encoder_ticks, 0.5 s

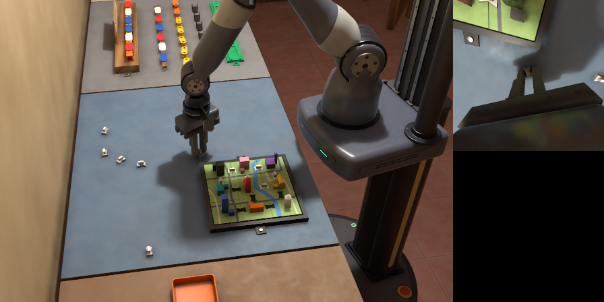R joints 17 49 101 0 29 -126, 440 -114 872, 0 0 -100, 95 31 0, 18. Torso joints 589. Base. Camera 753 916 1768, -27 -71 -64, -93 36 -1
2241,2611,3200,2053,2381,619,18,589,0,0,2048

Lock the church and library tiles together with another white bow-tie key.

2240,2612,3200,2053,2380,620,0,589,0,0,2048
